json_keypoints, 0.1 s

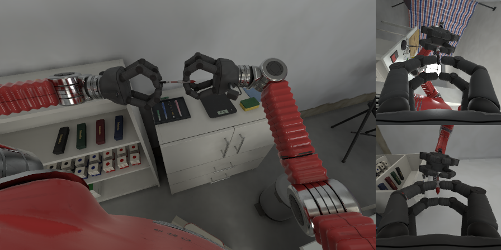R 415 230 1225, -50 87 0, 1 0 100, 2, tips 18 -9 130, 18 9 131, -18 6 129, -18 -6 129. L 360 256 1228, 50 -87 2, 17 12 98, 5, tips 18 11 131, 18 -10 131, -18 -8 130, -18 9 130. Camera 83 36 1490, 56 30 -77, 47 -88 0
{"right": {"points": [474.8, 126.2, 1224.1, 414.6, 230.1, 1213.5, 414.8, 230.0, 1235.6], "thumb": [18.4, -9.5, 130.5], "index": [18.4, 8.6, 130.8], "middle": [-18.4, 5.9, 128.9], "ring": [-18.4, -5.9, 129.0]}, "left": {"points": [300.4, 360.2, 1225.1, 362.5, 257.9, 1240.2, 358.2, 254.7, 1215.4], "thumb": [18.4, 11.2, 130.7], "index": [18.4, -10.2, 131.0], "middle": [-18.4, -7.7, 129.8], "ring": [-18.4, 8.6, 129.8]}}

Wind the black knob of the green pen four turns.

{"right": {"points": [474.9, 126.1, 1224.0, 414.8, 230.0, 1214.5, 414.9, 230.0, 1234.5], "thumb": [18.4, -1.7, 125.8], "index": [18.4, -4.2, 123.1], "middle": [-18.4, -3.6, 122.7], "ring": [-18.4, 3.6, 122.9]}, "left": {"points": [303.2, 362.5, 1231.7, 371.8, 264.0, 1247.8, 354.8, 253.4, 1221.3], "thumb": [18.4, 14.4, 130.7], "index": [18.4, -15.2, 130.0], "middle": [-18.4, -11.4, 129.8], "ring": [-18.4, 12.0, 129.8]}}
